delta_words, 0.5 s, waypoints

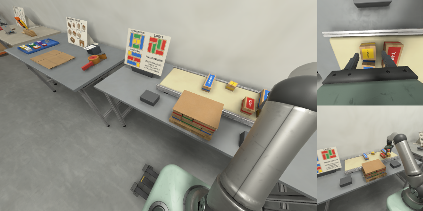R 621 470 357, 5 100 -1, -89 5 46, 68. Base. Camera 550, 0 78 63, 100 0 0

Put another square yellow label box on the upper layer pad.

R right 14 down 3 away 4 tipaway 1 cw 1 tipleft 3 B500500500
